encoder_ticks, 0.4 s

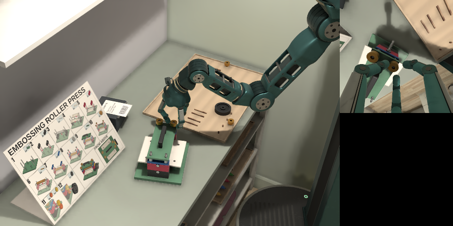R joints -14 27 100 -11 -89 -165, 553 98 141, 0 1 -100, -100 7 0, 36, tips 0 -28 153, 22 13 152, -22 13 152. Torso joints 695. Base. Camera 451 1415 1303, 7 -76 -65, -99 -10 1
1888,2354,3190,1920,1039,165,36,0,-28,153,22,13,152,-22,13,152,695,0,0,2048

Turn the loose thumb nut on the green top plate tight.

1896,2359,3164,1948,1066,134,6,0,-13,148,8,5,146,-8,5,146,695,0,0,2048
